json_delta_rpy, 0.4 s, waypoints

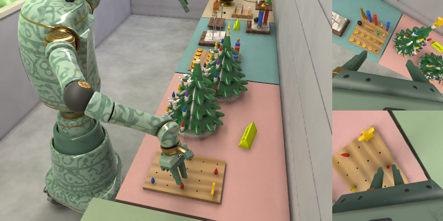R 496 -568 64, 25 -18 -95, -62 -79 -1, 25. L 599 278 404, 50 -4 -87, -6 -100 1, 110. Base. Camera 399 -1304 901, 5 81 -59, 100 -6 -1

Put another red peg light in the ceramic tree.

{"right": {"position": {"x": -0.3, "y": 0.1, "z": -19.4}}, "left": {"position": {"x": 0.0, "y": 0.1, "z": 0.0}}}
